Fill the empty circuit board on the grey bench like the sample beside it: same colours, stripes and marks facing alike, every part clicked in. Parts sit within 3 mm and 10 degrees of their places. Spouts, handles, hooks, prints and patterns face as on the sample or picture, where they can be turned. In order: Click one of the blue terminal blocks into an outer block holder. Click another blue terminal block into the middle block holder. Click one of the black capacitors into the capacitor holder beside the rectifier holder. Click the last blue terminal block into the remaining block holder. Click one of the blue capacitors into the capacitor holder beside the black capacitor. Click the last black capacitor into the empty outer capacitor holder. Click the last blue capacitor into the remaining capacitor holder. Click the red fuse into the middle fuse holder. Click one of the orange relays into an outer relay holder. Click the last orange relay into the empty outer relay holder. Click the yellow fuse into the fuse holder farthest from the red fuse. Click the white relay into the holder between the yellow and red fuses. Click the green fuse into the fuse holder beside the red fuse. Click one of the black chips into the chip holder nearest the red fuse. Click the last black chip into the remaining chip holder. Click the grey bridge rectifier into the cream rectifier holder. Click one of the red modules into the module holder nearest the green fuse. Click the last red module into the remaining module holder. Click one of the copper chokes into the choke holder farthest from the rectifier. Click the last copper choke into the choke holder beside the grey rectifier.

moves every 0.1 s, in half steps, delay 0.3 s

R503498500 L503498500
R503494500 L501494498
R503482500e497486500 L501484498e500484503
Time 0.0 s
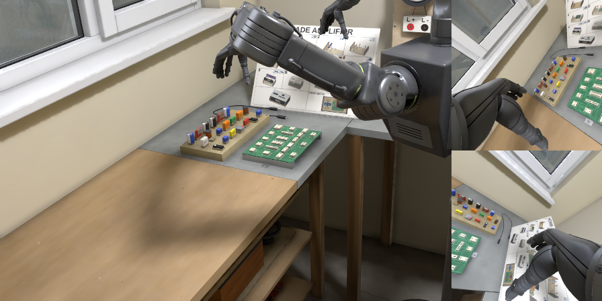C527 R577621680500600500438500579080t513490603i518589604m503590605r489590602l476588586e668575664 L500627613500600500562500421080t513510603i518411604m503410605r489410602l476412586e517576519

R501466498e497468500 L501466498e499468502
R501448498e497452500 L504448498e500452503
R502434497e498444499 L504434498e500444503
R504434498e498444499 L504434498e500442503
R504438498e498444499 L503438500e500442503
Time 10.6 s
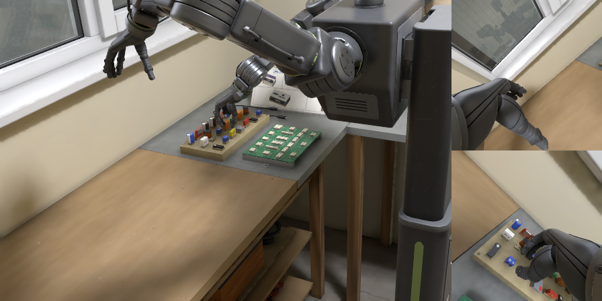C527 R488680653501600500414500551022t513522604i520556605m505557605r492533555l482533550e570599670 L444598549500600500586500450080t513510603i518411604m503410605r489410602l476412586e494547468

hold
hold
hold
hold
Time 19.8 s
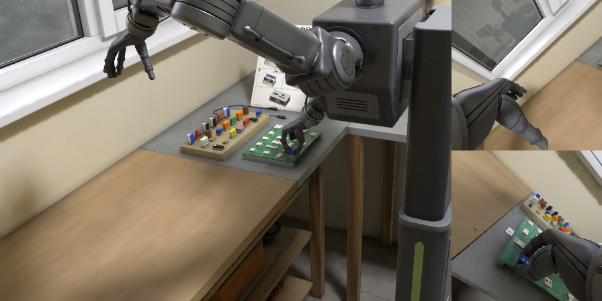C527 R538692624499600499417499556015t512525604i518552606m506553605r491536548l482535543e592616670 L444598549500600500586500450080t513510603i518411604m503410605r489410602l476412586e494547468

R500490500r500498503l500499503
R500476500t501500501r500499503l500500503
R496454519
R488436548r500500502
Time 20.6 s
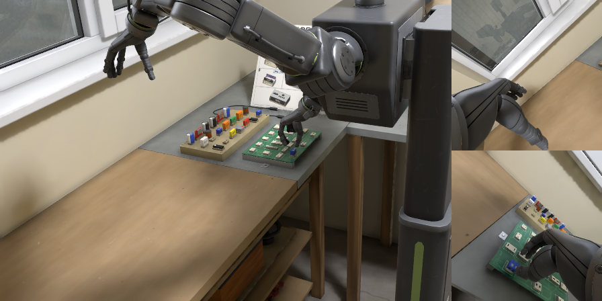C527 R536685628499600499417500556022t513522605i519557606m506557605r491533555l482533550e595612672 L444598549500600500586500450080t513510603i518411604m503410605r489410602l476412586e494547468

R459494642e537460504
R459496642502498501500e520470502
R461496643502498501500
R461496643502496501500
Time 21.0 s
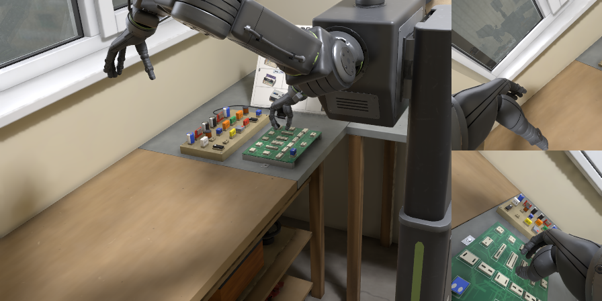C527 R531681648500600499416500554022t513522605i519557606m506557605r492534555l482533550e605602674 L444598549500600500586500450080t513510603i518411604m503410605r489410602l476412586e494547468

R459496642
R459496642502496501500
R461498639
R462500635503498500500
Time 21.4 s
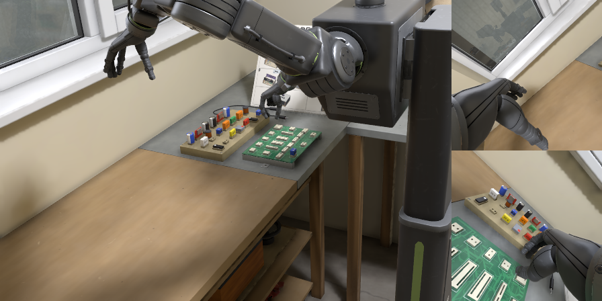C527 R524681671500600499415500553022t513522605i519557606m506557605r492534555l482533550e608598674 L444598549500600500586500450080t513510603i518411604m503410605r489410602l476412586e494547468

R467504614503498500500
R476512583
R486514549
R494512523
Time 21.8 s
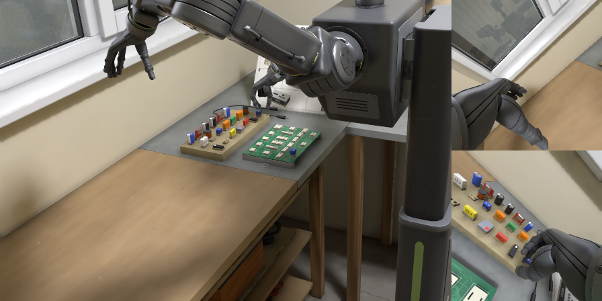C527 R518681693500600499414501551022t513522605i519557606m506557605r492534555l482533550e602596674 L444598549500600500586500450080t513510603i518411604m503410605r489410602l476412586e494547468

hold
hold
hold
hold
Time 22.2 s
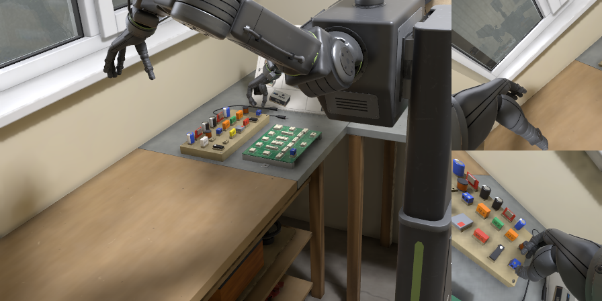C527 R516683702500600500414500551022t513522605i519557606m506557605r492534555l482533550e596596675 L444598549500600500586500450080t513510603i518411604m503410605r489410602l476412586e494547468

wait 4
R501508496
R501518496
R501528496
R501532498
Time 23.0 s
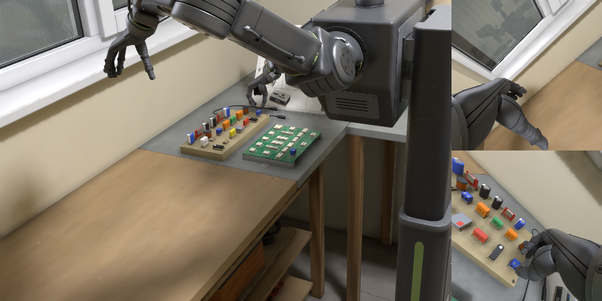C527 R516683702500600500414500551022t513522605i519557606m506557605r492534555l482533550e595596675 L444598549500600500586500450080t513510603i518411604m503410605r489410602l476412586e494547468

R501528498
R501522498
hold
hold
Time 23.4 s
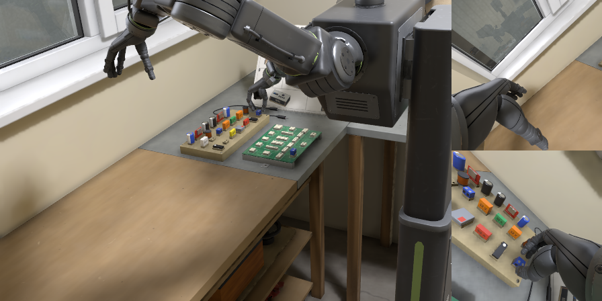C527 R515688701500600500414500551022t513522605i519557606m506557605r492534555l482533550e594598674 L444598549500600500586500450080t513510603i518411604m503410605r489410602l476412586e494547468

R501500498
hold
hold
Rt500506500i501494500m500496501
hold
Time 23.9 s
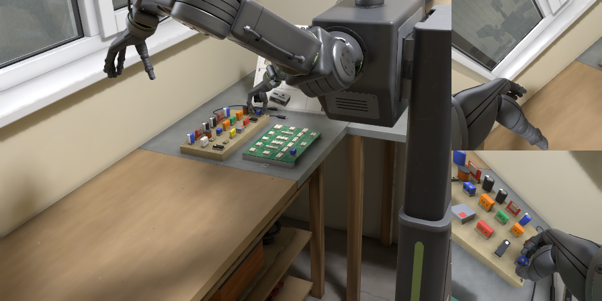C527 R515690701500600500414500551022t513522605i519557606m506557605r492534555l482533550e593600674 L444598549500600500586500450080t513510603i518411604m503410605r489410602l476412586e494547468

Rt500506500i500494500m500495500
Rt500506500i500493500m500494500
Rt500502500i500493500m500494500
Rt500504499i499497499m500498499
Rt501509497i499497498m499497498r500500499
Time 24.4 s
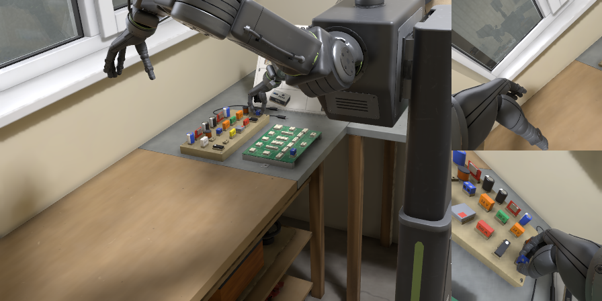C527 R515690701500600500414500551012t513527605i520551606m506552606r492534555l482533550e593600674 L444598549500600500586500450080t513510603i518411604m503410605r489410602l476412586e494547468

Rt501514495i498495497m499496497r500500497l501500498
R501492498
R501478498t501512496
R508458486i499493498m500495498r500500498l501500498
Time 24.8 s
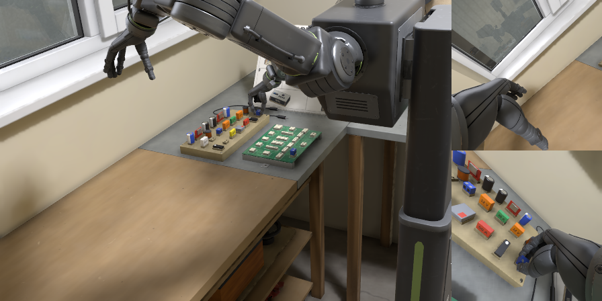C527 R515690701500600500414500551009t513528605i520550606m505551606r492534555l482533550e593600674 L444598549500600500586500450080t513510603i518411604m503410605r489410602l476412586e494547468

R518436467t501511497r500500498
R534436438
R547450411r500500498l500500498
R558470392
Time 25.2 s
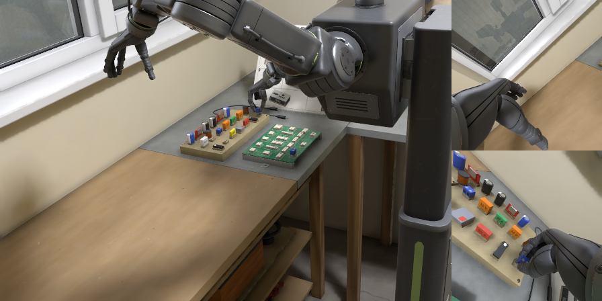C527 R516686701500600500414500551009t513529605i520550606m505551606r492534552l483533547e594599674 L444598549500600500586500450080t513510603i518411604m503410605r489410602l476412586e494547468

R562484383
R565492379r500501498l500501498
R566496378
R567500376
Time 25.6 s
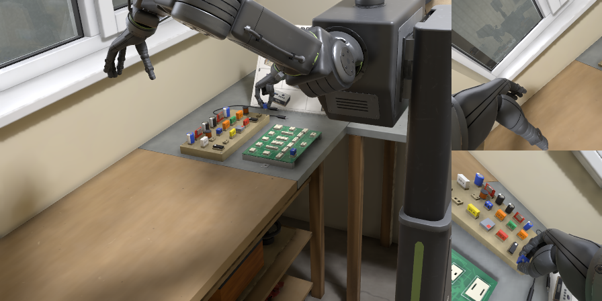C527 R523679687500600501414500551009t512529605i520550606m505551605r492534550l482533545e606596674 L444598549500600500586500450080t513510603i518411604m503410605r489410602l476412586e494547468

R565500375
R565502375t502511496r500501499l500501499
R565504375
R562516383e498512499
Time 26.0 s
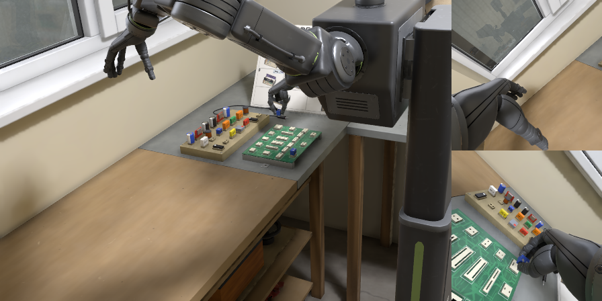C527 R533679668500600501414500551009t512529605i520550606m505551605r492535548l482534543e616597672 L444598549500600500586500450080t513510603i518411604m503410605r489410602l476412586e494547468

R557536394e483522503
R544548416e468530504
R531552446
R516542470
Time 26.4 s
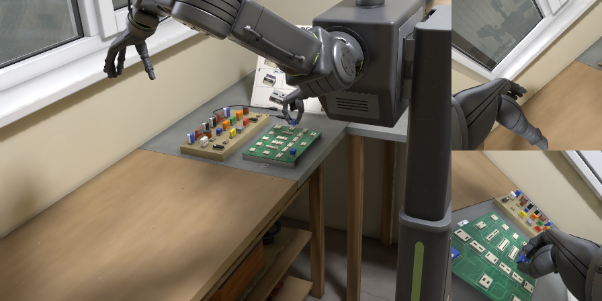C527 R542680649500600501414500551009t513529604i520550606m505551605r492535547l482535542e620599671 L444598549500600500586500450080t513510603i518411604m503410605r489410602l476412586e494547468

hold
hold
hold
hold
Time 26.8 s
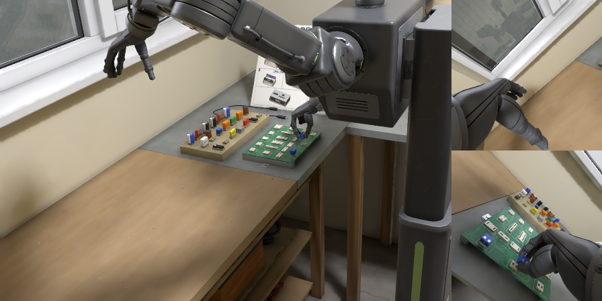C527 R547688641500600500414500551009t513529604i520550606m505551605r492535547l482535542e615603672 L444598549500600500586500450080t513510603i518411604m503410605r489410602l476412586e494547468

hold
R503502500499506502500
R504506498498510503500
R504510498499510504500
R501512498
R501514498500504500500
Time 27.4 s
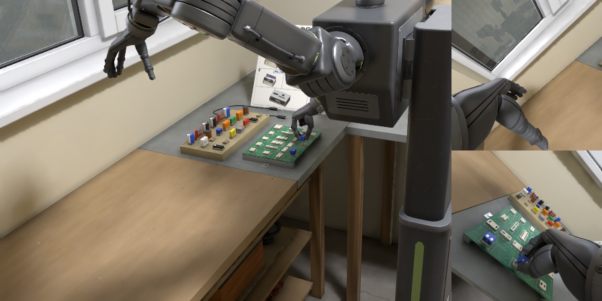C527 R547689640500600500414500551009t513529604i520550606m505551605r492535547l482535542e615604672 L444598549500600500586500450080t513510603i518411604m503410605r489410602l476412586e494547468

R501514498
hold
hold
hold
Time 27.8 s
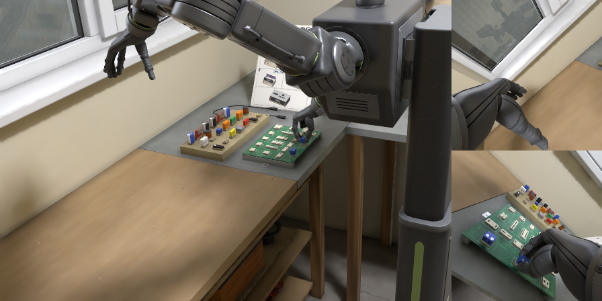C527 R547690640498600500416499555009t513529604i520550606m505551605r492535547l482535542e613606672 L444598549500600500586500450080t513510603i518411604m503410605r489410602l476412586e494547468

R503508500t502514496i498491497m500493497l500500501
R503514500t503522491i497487495m499489495
R503520500t504528487i497484493m499486493
R503526500500500500500t504528486
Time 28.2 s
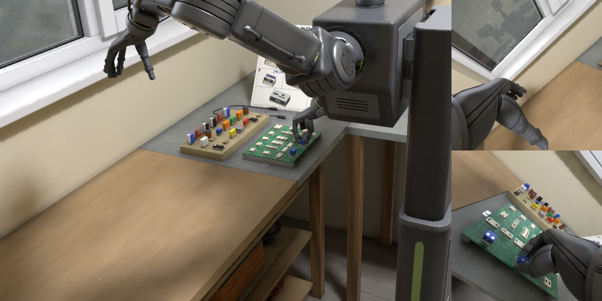C527 R547692640499600499417499555009t513529604i520550606m505551605r492535547l482535542e613606672 L444598549500600500586500450080t513510603i518411604m503410605r489410602l476412586e494547468

R503526500
Rt504529486r499501500
R503512500i497486494l500500499
R503500500
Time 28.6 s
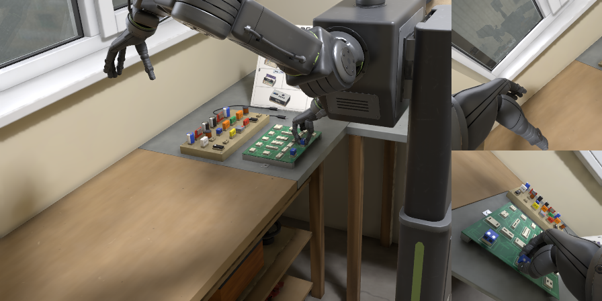C527 R547693640498600500417499555007t512530604i520549605m505550604r492536547l482535543e612607672 L444598549500600500586500450080t513510603i518411604m503410605r489410602l476412586e494547468

R503498500
hold
hold
hold
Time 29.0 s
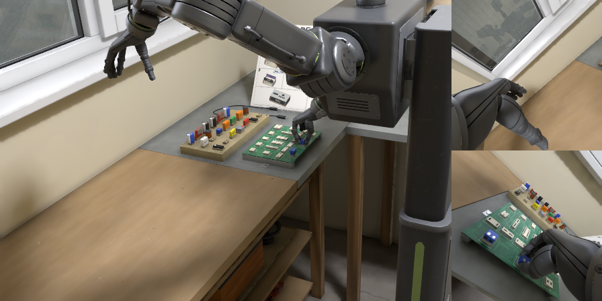C527 R547692640498600500417499555007t511529604i519549605m505550604r491536547l481535543e612607672 L444599549500600500586500450080t513510603i518411604m503410605r489410602l476412586e494547468

hold
hold
R501500498
hold
hold
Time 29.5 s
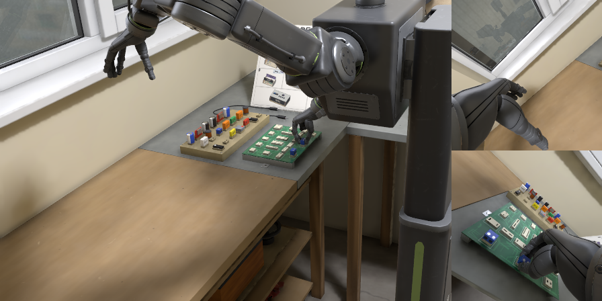C527 R547692640499600499417499555007t512530604i519549605m505550605r491536547l481535542e613607671 L444598549500600500586500450080t513510603i518411604m503410605r489410602l476412586e494547468

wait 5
Rt503521492i499489496m500490496
R503500500t501506498i500497499m500497499
Rt500499500i500501500m500501500
Rt500499500i499501500
Rt500498500i499502500m500502500
Rt500498500i500502500m500502500
Rt500493500i500506500m500506500r500500501l500500501
Rt501490500i501510500m500511500r500498503l500499503
Rm500508500r500498506l501498505
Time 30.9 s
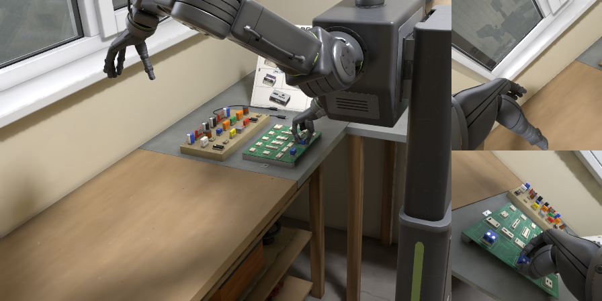C527 R547692640499600499417499555012t512527604i519551606m505552605r491536547l481535542e613607671 L444598549500600500586500450080t513510603i518411604m503410605r489410602l476412586e494547468

Rr500499503l501499503
Rr500500502l501498503
Rr500500502l501499502
R503496500
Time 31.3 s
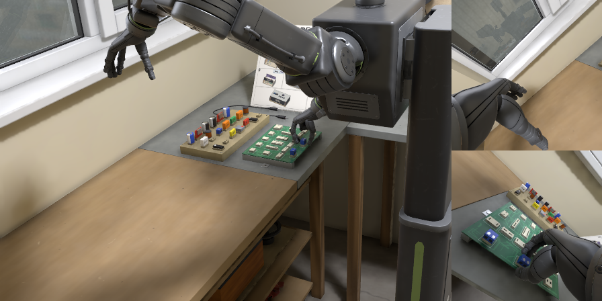C527 R547692640499600499417499555030t512518604i519560606m505562605r491535550l481534545e613607671 L444598549500600500586500450080t513510603i518411604m503410605r489410602l476412586e494547468

R503484500l500500501
R497466500r500500502l500500501
R481442506500506500500
R459428517500512500500
R428438533500520500500r500499501l500501501
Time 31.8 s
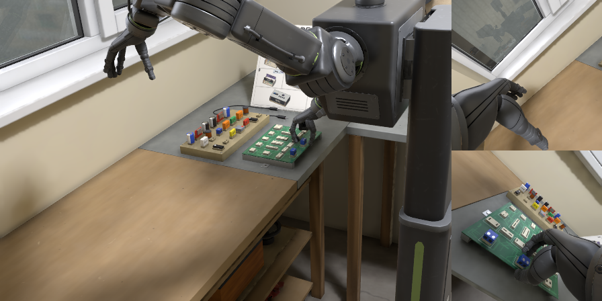C527 R547692640499600499417499555033t512517604i519562606m505562605r491534554l482532549e613606671 L444598549500600500586500450080t513510603i518411604m503410605r489410602l476412586e494547468

R403458542500526500500
R385478549500532500500e397504511
R377490553501534498500e383506506
R375494554501536498500e382506501
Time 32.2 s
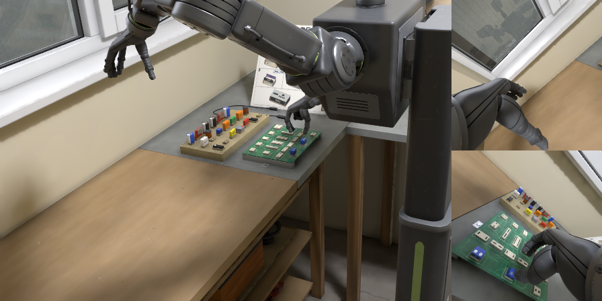C527 R542682642499600499420499560033t512517604i519562606m505562605r491534555l482532550e613603672 L444598549500600500586500450080t513510603i518411604m503410605r489410602l476412586e494547468

R375496554502536501500e384508492
R375496554502536501500
R375496554502536501500
R375496554502536501500
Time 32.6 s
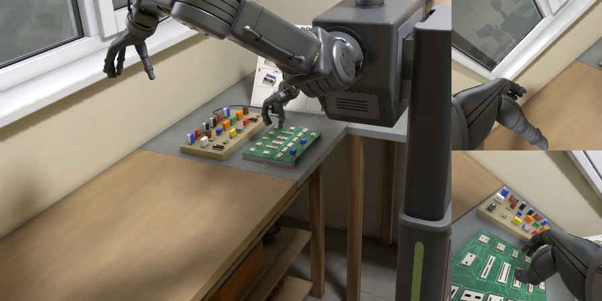C527 R523680651500600499432500573033t512517604i519562606m505562605r491533556l482533550e597604674 L444598549500600500586500450080t513510603i518411604m503410605r489410602l476412586e494547468

R375498554502534501500e389514464
R375500554500534500500e387514455
R376498555500534500500e384512446
R379498555502534501500e387516435
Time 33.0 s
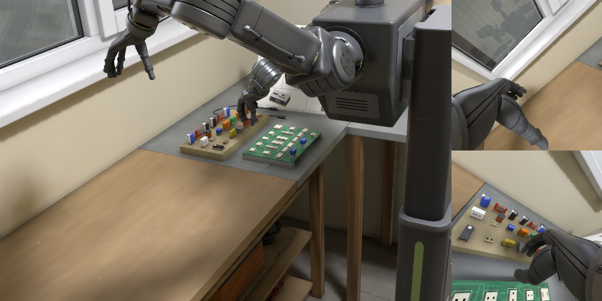C527 R503680660500600500447500585033t512517604i519562606m505562605r491533556l482533550e579606671 L444598549500600500586500450080t513510603i518411604m503410605r489410602l476412586e494546468

R387498550502532501500e386516425
R411498540502526501500
R436500529502520501500
hold
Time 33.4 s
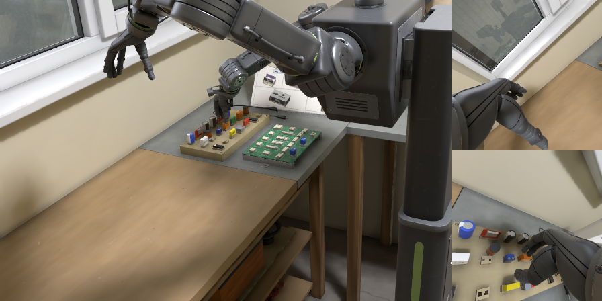C527 R483680669501600499464501593033t512517604i519562606m505562605r491533556l482533550e561608664 L444598549500600500586500450080t513510603i518411604m503410605r489410602l476412586e494547468

R487500508
hold
hold
hold
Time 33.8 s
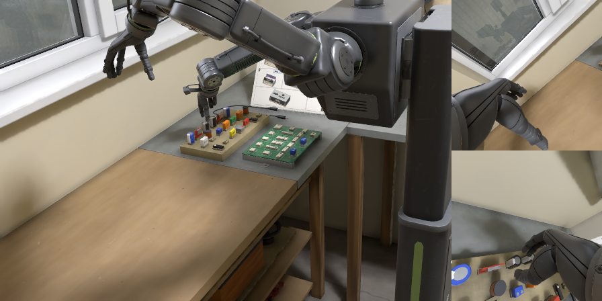C527 R470680674501600499476501597033t512517604i519562606m505562605r491533556l482533550e548610654 L443599549500600500586500450080t513510603i518411604m503410605r489410602l476412586e494547468

hold
hold
R503498502
hold
hold
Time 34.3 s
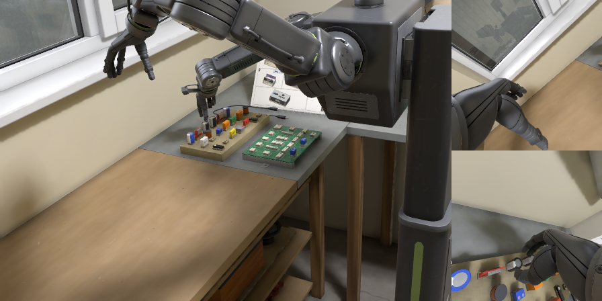C527 R470680675500600500477500597033t512517604i519562606m505562605r491533556l482533550e548610654 L444598549500600500586500450080t513510603i518411604m503410605r489410602l476412586e494547468

R503498502
hold
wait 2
R503510500
R503522500500498500500
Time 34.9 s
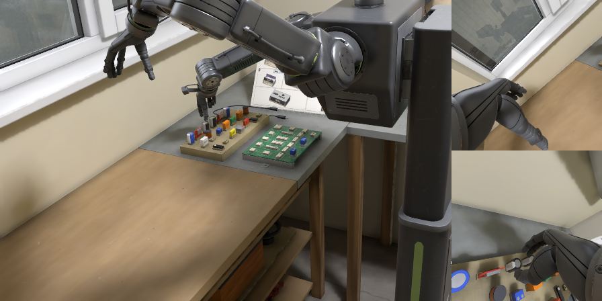C527 R470680675500600500477500597033t512517604i519562606m505562605r491533556l482533550e548610654 L444598549500600500586500450080t513510603i518411604m503410605r489410602l476412586e494547468

R501532498
R503536500
R503534500
R503526500
R503516500
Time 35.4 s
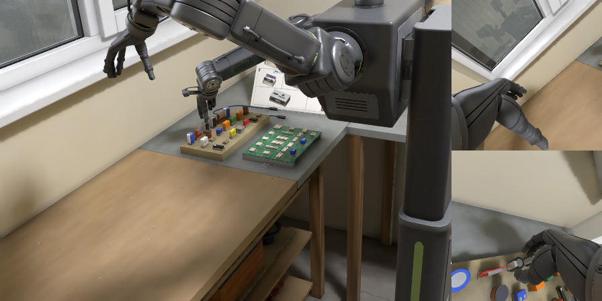C527 R470682675500600500476500597033t512517604i519562606m505562605r491533556l482533550e547611653 L444598549500600500586500450080t513510603i518411604m503410605r489410602l476412586e494547468

hold
hold
hold
hold
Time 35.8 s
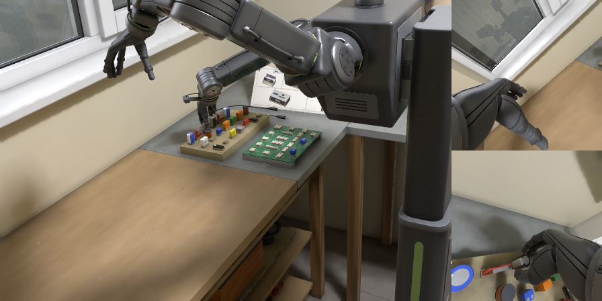C527 R470687675500600500476500597033t512517604i519562606m505562605r491533556l482533550e547614651 L444598549500600500586500450080t513510603i518411604m503410605r489410602l476412586e494547468

Rt500505500i500494500m500495500
hold
Ri500494500m500495500
Rt500504500i500494500m500495500
Rt500504500i500494500m500495500
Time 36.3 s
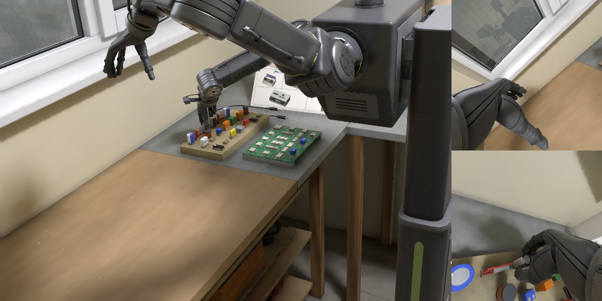C527 R470688675500600500476500597028t513519604i520559606m505560605r491533556l482533550e547615651 L444598549500600500586500450080t513510603i518411604m503410605r489410602l476412586e494547468

Ri500493499m500495500
Rt500499500i500499499m500495500
Rt500504499i500497499m500499499r500500499
Rt501510498i499495499m500498499r500500498l501500498
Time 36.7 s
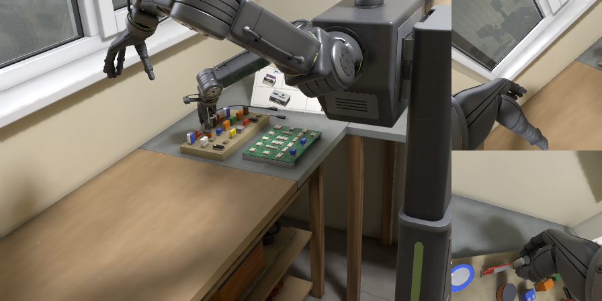C527 R470688675500600500476500597019t512522605i520553606m505554605r491533556l482533550e547615651 L444598549500600500586500450080t513510603i518411604m503410605r489410602l476412586e494547468

Rt501511497m500498498r500500497
R503490500t501508498l501500498
R503474500r500500497l500500498
R511456498500484500500i499494498l500500498
